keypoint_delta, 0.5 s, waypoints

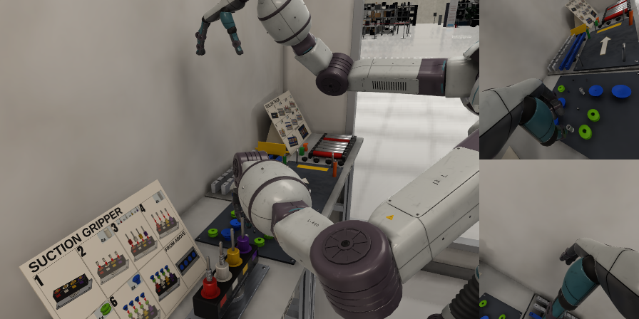R -70 88 1226, 0 100 0, -91 0 42, 119, tips 21 -14 152, 30 130 154, 6 130 155. L -3 578 982, 0 100 0, 35 0 -94, 23, tips 22 -36 153, 34 -79 154, 9 -80 154. Base. Camera 670, -1 36 93, 100 4 0

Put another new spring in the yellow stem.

R500500500 L500559499t500499500i500500500m500500500
